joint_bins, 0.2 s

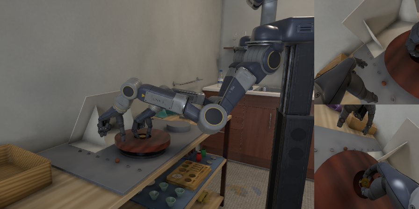R joints -40 42 9 60 -14 -65 13, 570 115 80, -2 0 -100, 94 34 -2, 23, tips 13 27 124, 24 66 125, 6 65 124, -10 40 58, -21 40 53. L joints 37 51 -39 64 43 -71 -20, 642 299 137, 0 0 -100, -95 32 0, 92, tips 15 7 124, 24 -101 126, 6 -101 125, -10 -40 66, -22 -39 60. Torso joints 650. Base. Camera 269 1132 455, 22 -96 -20, -97 -22 1

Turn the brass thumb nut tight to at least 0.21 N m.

116 138 128 112 83 113 209 22 126 123 130 128 131 129 128 130 129 128 128 128 128 128 128 128 128 128 127 128 128 128 246 128 128 128 128 128 128 128 128 128 128 128 128 128 128 128 128 128 128 128
